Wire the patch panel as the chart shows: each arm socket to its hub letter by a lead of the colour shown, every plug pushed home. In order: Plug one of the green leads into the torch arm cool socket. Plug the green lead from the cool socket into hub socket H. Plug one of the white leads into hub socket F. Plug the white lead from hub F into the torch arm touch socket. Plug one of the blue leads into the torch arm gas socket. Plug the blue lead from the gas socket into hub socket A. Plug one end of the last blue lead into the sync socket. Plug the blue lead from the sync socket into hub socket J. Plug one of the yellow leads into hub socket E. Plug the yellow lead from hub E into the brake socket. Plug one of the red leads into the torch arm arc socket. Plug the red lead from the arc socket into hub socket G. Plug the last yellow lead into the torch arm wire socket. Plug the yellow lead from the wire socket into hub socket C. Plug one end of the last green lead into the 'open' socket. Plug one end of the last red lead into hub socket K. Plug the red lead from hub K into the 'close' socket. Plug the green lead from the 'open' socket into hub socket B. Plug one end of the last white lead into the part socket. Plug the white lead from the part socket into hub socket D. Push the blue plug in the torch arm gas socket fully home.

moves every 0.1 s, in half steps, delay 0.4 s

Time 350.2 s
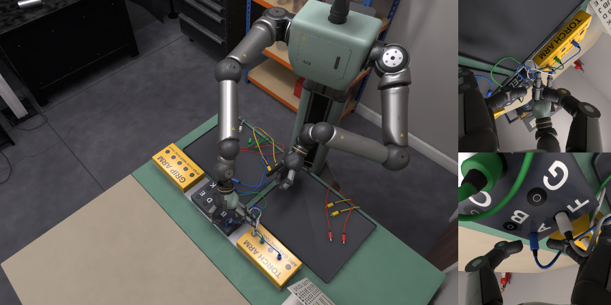C554 R490801389502589454600496497035t500473629i523603629m500526631r477603628e493706493 L536784420450568446507441420022t500521629i523401632m500481630r477399631e638748429

R502418533 L425514546534526469500e388412506
R494412535i500501500r500500499 L425514546534522469500e379420524
R473434537r500498502 L423516545534516471500e374432544
R450464537r500498502 L428518544529510474500e370440563
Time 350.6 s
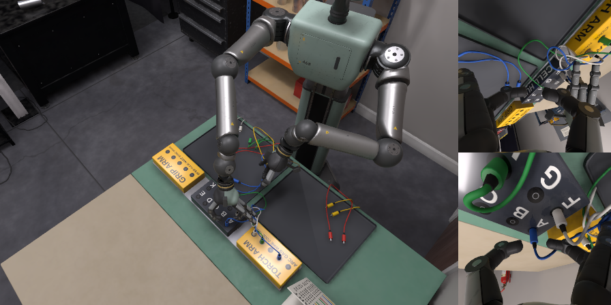C554 R491794392502589454600496497035t500473629i523602630m500526631r477604628e488699497 L521789430457588478476466409022t500521629i523401632m500481630r477399631e620730423

R428470544r500498502 L438528537524504479500e388460572
R410460557e459476552 L450540527517500488500e409488569
R412460559i500501499e463474551 L471542518512500495500
R424460550 L489534510507500498500
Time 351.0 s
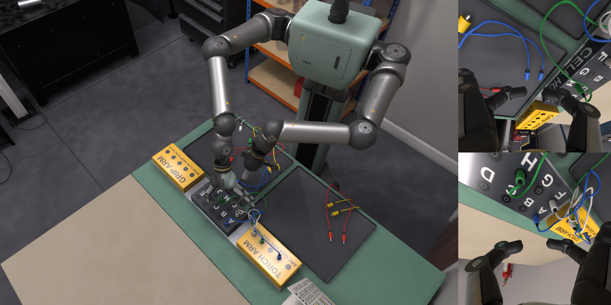C554 R485780400503588453600496497035t500473629i523602630m500526631r477604628e480689506 L505793440477597505460495409022t500521629i523401632m500481630r477399631e593714433

R448478537 L503522505
R466480521e486510515 L504506501
R483490512i500502498
hold
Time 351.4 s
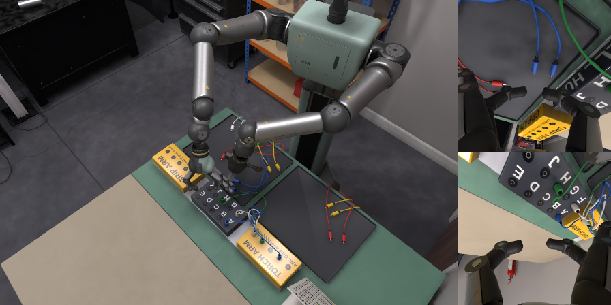C554 R466772412503588453600495497035t500473629i523601630m500526631r477602629e472684518 L496802445484598515460507409022t500521629i523401632m500481630r477399631e580714444

R501498502
hold
hold
hold
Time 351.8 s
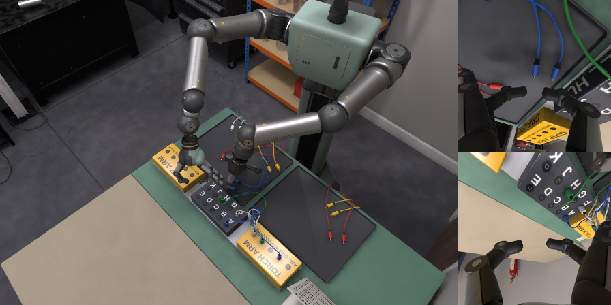C554 R460770415503588453600495497035t500473629i523601631m500526631r477602629e469685522 L496803445484598515460508409022t500521629i523401632m500481630r477399631e579715444

R504496499 L506498499
R507496498 L508498500
hold
R504498499 L506498501
hold
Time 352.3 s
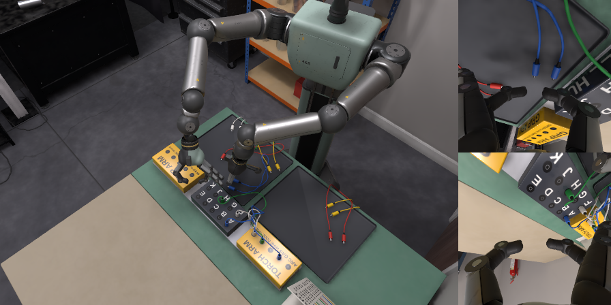C554 R460770415503588453600495497035t500473629i523601631m500526631r477602629e469684522 L496803445484598515460507409022t500521629i523401632m500481630r477399631e580715444

hold
L503506503500510500500
L505516505500520500500
L505524505500528500500
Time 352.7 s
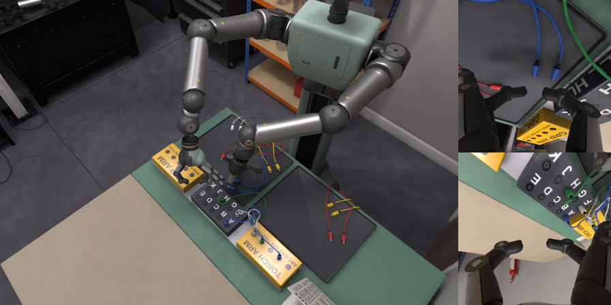C554 R461770414503588453600495497035t500473629i523601631m500526631r477602629e469685521 L497803444484598515460507409022t500521629i523401632m500481630r477399631e580715443

L507530506500530500500
L507534506498524500500
L505536503498516501500
L505532503500508502500
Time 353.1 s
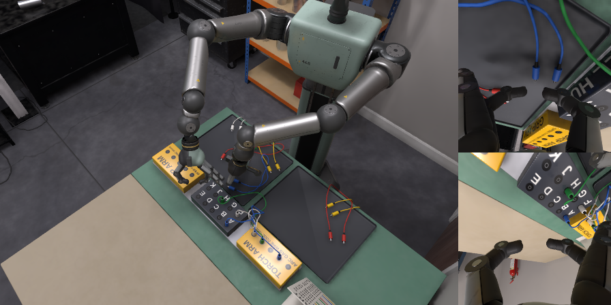C554 R461770414503588453600495497035t500473629i523601631m500526631r477602629e469685521 L497806445486598517448508415022t500521629i523401632m500481630r477399631e577716446

L506526501
L510522500t500501501
hold
Li500495495
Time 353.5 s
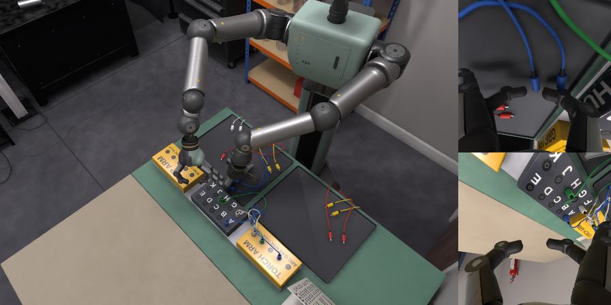C554 R461770414503588453600495497035t500473629i523601631m500526631r477602629e469685521 L497813446488598518437507422022t500520628i523401632m500481630r477399631e575718450

Lt500502503i500495495
Lt500501503i500497497m500501501
L511504498t500497502m500504500
L513502497i500498498m500505500
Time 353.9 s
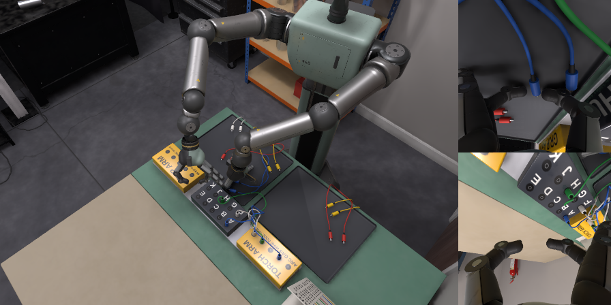C554 R461770414503588453600495497035t500473629i523601631m500526631r477602629e470685521 L497815446488598518437506423021t500519627i523400631m500481630r477399631e574720451

L515504497m500505500
L515506499t500498501m500505500
Lt500498502m500505501
L510508502t500500501m500504498r500499499
L508508502t500493496i500500499m500514491r500501501
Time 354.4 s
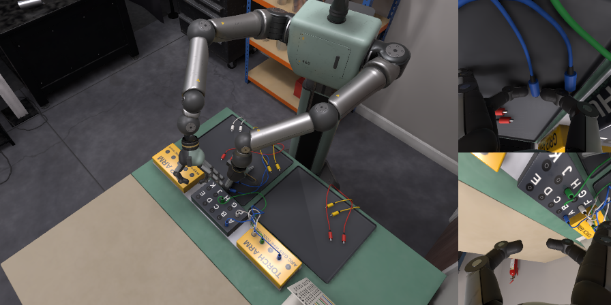C554 R461770414503588453600495497035t500473629i523601631m500526631r477602629e469685521 L498815445488598518437506423014t500516627i523400632m500485630r477399631e575720450

Lt500487492i500503502m500523483r500504504
L508506502t500485491i500506505m500524482r500507506
Lt500484491i500507506m500525483r500507506
Li500508506r500506505
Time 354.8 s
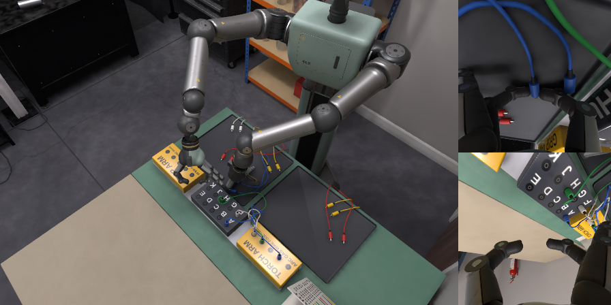C554 R461770414503588453600495497035t500473629i523601631m500526631r477602629e469685521 L498815445488598518437506423010t500515627i523400632m500488630r477399631e575720450

Li500508506r500505504
hold
L506504501
L506498501
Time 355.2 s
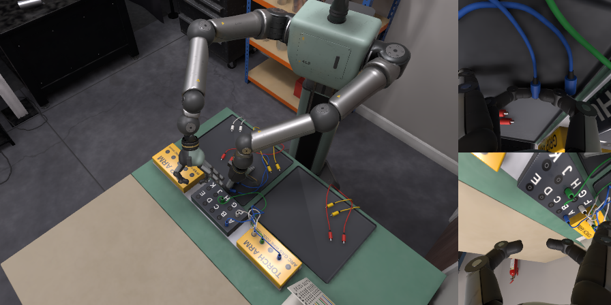C554 R461770414503588453600495497035t500473629i523601631m500526631r477602629e469685521 L499816445489598519437508423007t500514626i523402633m500490628r477406637e575720450

L504490501
L504478499
L504466501t500484490i500507505r500500499
L504452501t500487492i500505503m500521487
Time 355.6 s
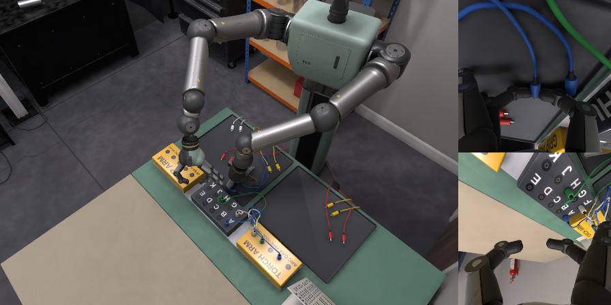C554 R461770414503588453600495497035t500473629i523601631m500526631r477602629e469685521 L499815445489598519437508423007t500514627i523403634m500490629r477411640e575720450

L503442503500502502500t500490495i500506503m500516492r500501501
L506436499495512505500t500493497i500505503m500511495
L507430498490522508500i500505503r500497498
L505416495483532510500i500505502m500512493
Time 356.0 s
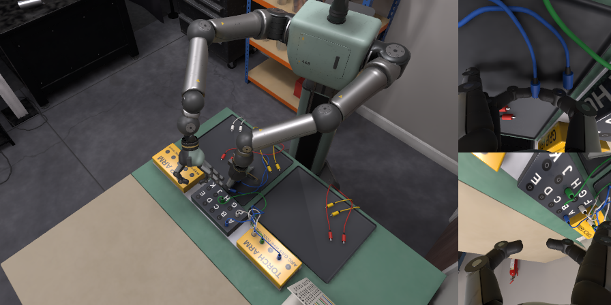C554 R461770414503588453600495497035t500473629i523601631m500526631r477602629e469685521 L499810445488598518437507422007t500514627i523410639m500490629r477413641e577716447

R505498503500502498500 L506408493478540513500i500502501
R514496510502516484500 L508426492474552514500i500501500r500501500
R526496519504534468500 L509458490468558513500t500491495i500502501m500513492
R535498525507550454500 L507478489462562513500i500502501r500502501
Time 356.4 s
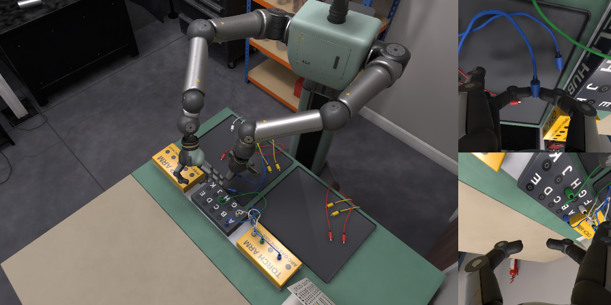C554 R461770414503588453600495497035t500473629i523601631m500526631r477602629e469685521 L499796444486598514428500430008t500515628i523417643m500489630r477413642e582706441

R539498528509558445500 L505486489460564511500t500490494i500502501m500516490r500504502
R541496528512560441500 L507490487459564507500t500488493m500519488
R542496529518560443500 L507490487458562504500t500487491m500521485
R544496529522560444500e488526516 L507488487454562501500t500485490i500501500m500523483r500503501
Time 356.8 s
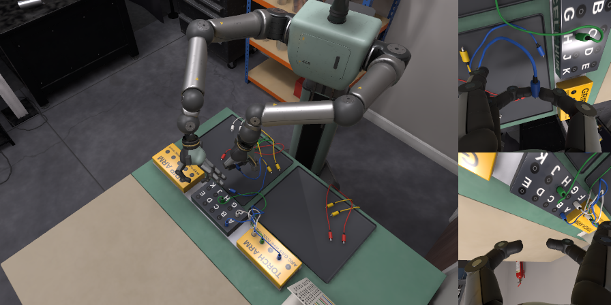C554 R464770417509588454595479479035t500473629i523601631m500526631r477602629e467688525 L500782442478598499408479467008t500515628i523420644m500489630r477414642e588695436

R544496529524560442500 L507488487453562499500t500484489m500525481r500503501
R542496529528558443500 L507492489452560495500i500501500r500503501
R542498531532556444500 L507496487450558492500t500482488m500527480r500503501
R540498530534554444500 L505498487449556488500m500527481
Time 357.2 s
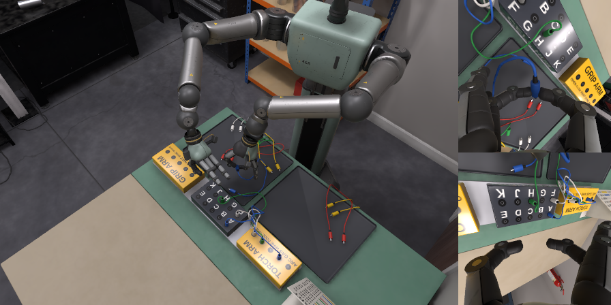C554 R473769423526586455559449437035t500473629i523601631m500526631r477602629e462694531 L500780438469593482406473522007t500514628i523421645m500490630r477418643e591687436

R542496529538554445500 L505496487448554485500
R544496529542554446500 L507496489445552483500e473468537
R543502527541548450500 L509496488445550481500e475484529
R546520513534536461500 L507496487444548476500t500484489m500525482e481510512
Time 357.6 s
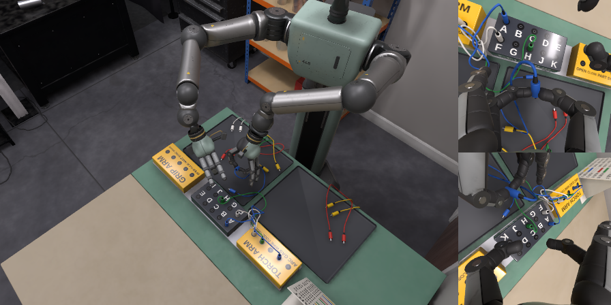C554 R481768428541581458509451413035t500473629i523601631m500526631r477602629e460700534 L501779435461586467424490564006t500514628i523422645m500490630r477422645e591682438

R550538498524524475500 L507500487444544474500t500483488m500526481e486534497
R542538487511510488500 L507510489452536478500m500527480e484542496
R529530489 L506520491459528482500e484540500
R515514495 L503526497472518487500e486542499
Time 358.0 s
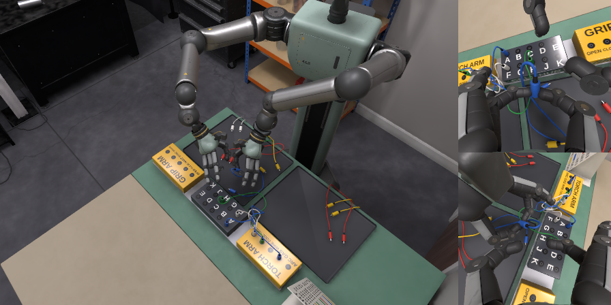C554 R491769435557573462455489411035t500473629i523601631m500526631r477602629e459710537 L501778431454572449461536585006t500514628i523422645m500489630r477423645e585677445

L502526500483510492500t500484489m500525482e488536499
R501498502 L504516501t500487492i500503501m500522485r500503501
L504504501498500500500t500490495i500505502m500517490r500504502
Lt500492496i500502501m500515492r500502501
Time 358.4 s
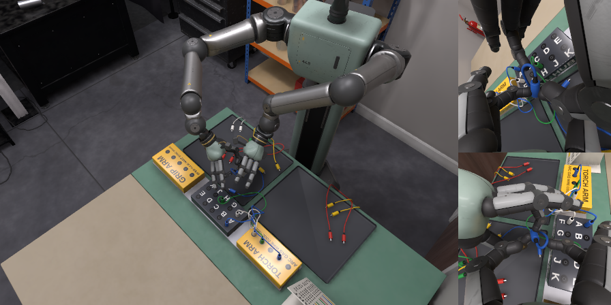C554 R499776432561571464448500414035t500473629i523601631m500526631r477602629e460715535 L502781429450561438491567573006t500514628i523422645m500490630r477423645e583685444

Lt500491496r500499500
Li500498499
hold
hold
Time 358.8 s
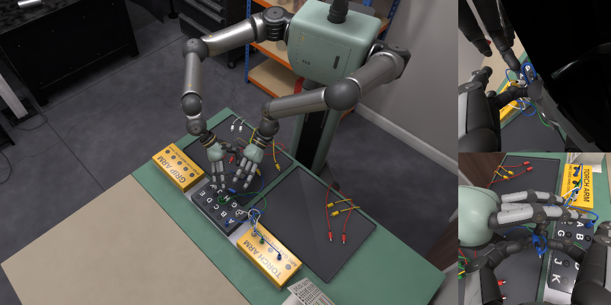C554 R499777433561571463448500414035t500473629i523601631m500526631r477602629e460714535 L502784429450559436495571570007t500514628i523425646m500490631r477425646e581688444

R503508495502498500500t500501500i500502498m500498500
R505520489504494499500t500505500m500495500 Li500499500r500499499
R507524489504494499500
R510522494504494501500i500502498m500495500
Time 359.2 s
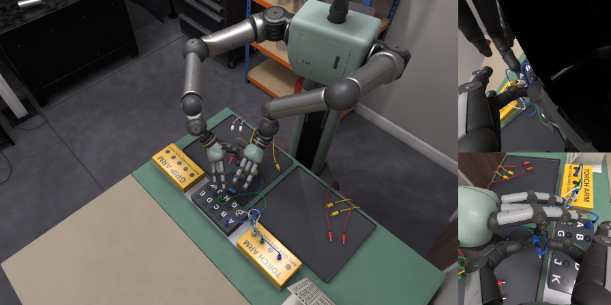C554 R499777433561571463449500414035t500473629i523601631m500526631r477602629e460714535 L502784429450559436495571570007t500514629i523424646m500489631r477424646e581688444

R509514498502496500500t500503500m500495500
R508506500m500495500
R505502503t500503500m500495500
Rt500504500m500495500
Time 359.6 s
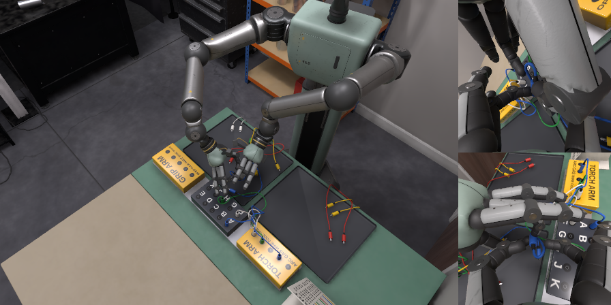C554 R500782431562571468452503412027t500477629i523600631m500521630r477602629e463715528 L502784428450559437495571570007t500514629i523423645m500489631r477423645e581688444

Rt500504500m500495500
R504500501t500504500m500495500
Rt500504500m500495500
R504498501t500499500m500495500
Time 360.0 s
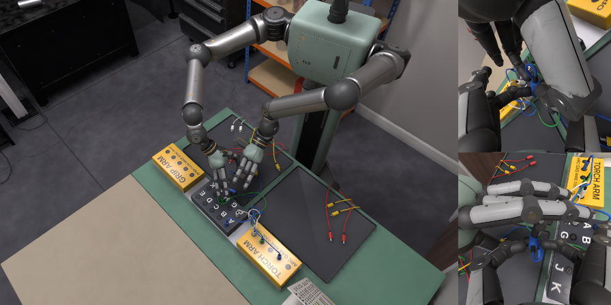C554 R500783431563571469453503412018t500479629i523600632m500515631r477602629e463716528 L502784429450559437495571570007t500514629i523423645m500489631r477423645e581687444

Rt500499499m500494499
Rm500494499
Rt500505497i500502498m500494496
Rt500513494i500499500m500484489r500495504
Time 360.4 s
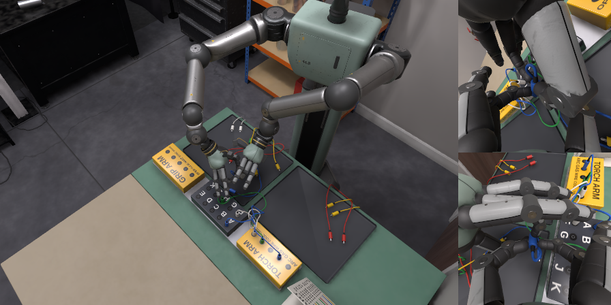C554 R500783430563571469453503412012t500482630i523600632m500512632r477602629e463716528 L502784428450559436495571570007t500514629i523423645m500489631r477423645e581687444

Rt500519489i500497503m500475480r500494505
Rt500520488i500495504m500473477r500494505
Ri500495504m500472477r500494505
Ri500495504r500493505 Lt500493496m500512493
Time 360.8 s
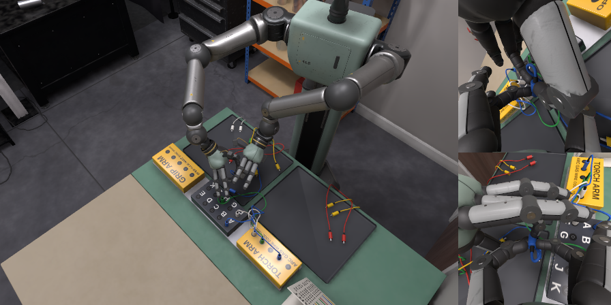C554 R500783430563571469453503412008t500483629i523599633m500509631r477601630e463716528 L502784429450559437495571570007t500514629i523423645m500489631r477423645e581687444

Rt500519487i500495503m500471476r500493505 Lt500498499m500504498
Rr500493504 Lt500501500m500500501
Rt500519487i500497502r500493504 Lm500499500
Ri500495503r500493504 Lt500501500
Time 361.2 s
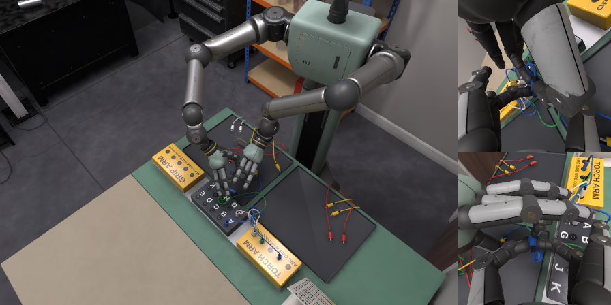C554 R500783430563571469453503412008t500484629i523593638m500509631r477593637e463716528 L502784429450559437495571570007t500514629i523423645m500489631r477423645e581687444

Rm500470475r500493504 Lt500501500m500500499
Lt500503500i500497499m500497499r500497499
Ri500497501r500496502 Lt500507500i500489495m500492499r500490495
Lt500508500i500486492r500486492
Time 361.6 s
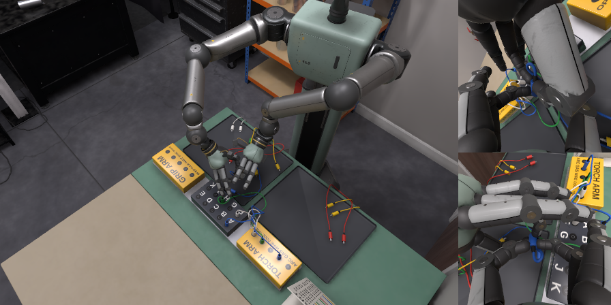C554 R500783430563571469453503412007t500485629i523588641m500510632r477585642e463716528 L502784429450559437495571570011t500516629i523423645m500487632r477423645e581687444

Ri500497501r500498501 Lt500504500i500487492m500496500r500486492
Ri500496502 Lt500500499i500489492r500489493
Lt500498500i500489491r500491494
Li500491493r500492494
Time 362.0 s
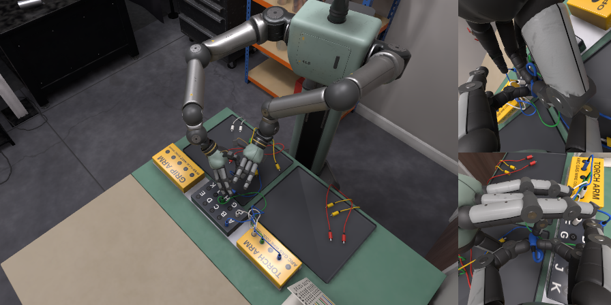C554 R500783430563571469453503412007t500485629i523583643m500510632r477580645e463716528 L502784429450559436494571570022t500521629i523414641m500482631r477415641e581687444

Lr500494495
Lr500496497
hold
Lr500499499
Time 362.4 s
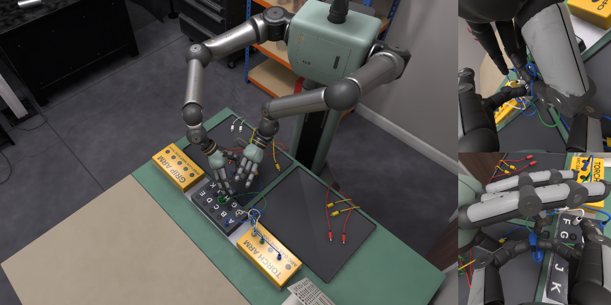C554 R500783430563571469453503412007t500485629i523579645m500510632r477578645e463716528 L502784429450559436494571570023t500521629i523400631m500481631r477402633e581687444

L509494506
R501498502 L520488513
R494492507 L534478522
R484484515500498502500 L540472530
R475482519491488510500e494472507 L530480522
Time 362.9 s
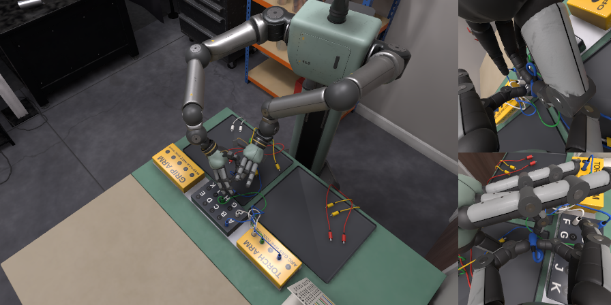C554 R500783430563571469453503412007t500485629i523579645m500510632r477578645e463716528 L502784429450559437495571570023t500521629i523397629m500481631r477398630e582687444

R466486523481476520500
R452496528472464530500
R441510533468454538500 L502500500
R436514536469448542500
